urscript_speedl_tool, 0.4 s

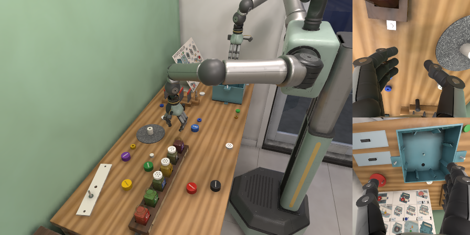R 356 589 1430, -1 100 0, -36 0 -93, 126, tips 0 -75 145, 23 74 147, 0 74 147, -23 74 147. L -43 770 951, 1 100 -1, -94 2 35, 49, tips 0 34 145, 23 -33 146, 0 -33 147, -23 -34 147. Base. Camera 859, -3 60 80, 100 5 0

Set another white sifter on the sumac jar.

speedl(in_tool([-0.003, 0.000, 0.001, 0.00, 0.00, 0.00]), a=5) # right
rq_move(0) # right
set_thumb([0.000, 0.000, 0.000]) # right
set_index([0.000, 0.000, 0.000]) # right
set_middle([0.000, 0.000, 0.000]) # right
set_ring([0.000, 0.000, 0.000]) # right
speedl(in_tool([0.000, 0.002, 0.002, 0.00, 0.00, 0.00]), a=5) # left
rq_move(154) # left
set_thumb([0.000, 0.000, 0.000]) # left
set_index([0.000, 0.000, 0.000]) # left
set_middle([0.000, 0.000, 0.000]) # left
set_ring([0.000, 0.000, 0.000]) # left
set_base([0.137, 0.060, 0.004])
